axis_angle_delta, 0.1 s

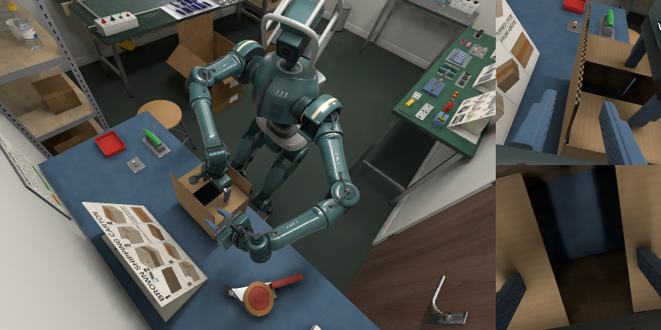R 470 122 195, 0 0 -100, 7 -100 0, 110. L 559 233 259, 8 -86 -50, -100 -9 0, 44. Base. Camera 740 477 1019, -44 -36 -82, -75 65 11

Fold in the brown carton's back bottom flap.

right position: 0.0 0.0 -0.3; rotation: -0.54 0.84 -0.06 0.1
left position: 0.2 -2.1 -1.3; rotation: 0.25 -0.12 0.96 0.1
